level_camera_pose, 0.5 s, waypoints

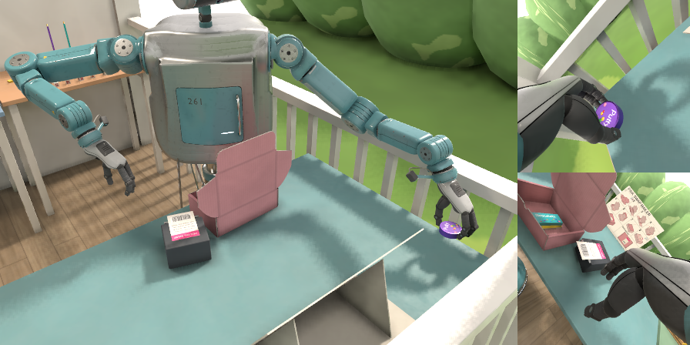R -404 691 1001, 0 100 0, 83 0 -56, 66, tips 15 6 125, 21 87 126, 4 88 126. L 513 784 907, 0 100 0, -60 0 80, 51, tips 15 -14 124, 22 -80 125, 4 -80 125. Base. Camera 1628, -1 55 84, 100 2 0
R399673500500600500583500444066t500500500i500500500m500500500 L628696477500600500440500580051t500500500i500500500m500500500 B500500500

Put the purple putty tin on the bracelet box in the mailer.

R399673500500600500583500444067t500499500 L604676479500600500465500594036t501481497i499511498m500506499
